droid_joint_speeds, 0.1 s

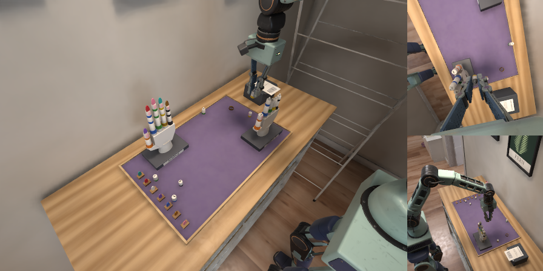R joints 19 26 4 97 -2 57 -101, 516 -138 225, 1 0 -100, 100 -5 1, 15. Torso joints 441. Base. Camera 219 416 658, 47 -47 -75, -71 -71 0

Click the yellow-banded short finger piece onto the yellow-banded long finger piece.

[0.29, -0.38, -0.05, 0.29, 0.05, 0.09, -0.35, 1.00, -0.001, 0.000, 0.000, 0.00]
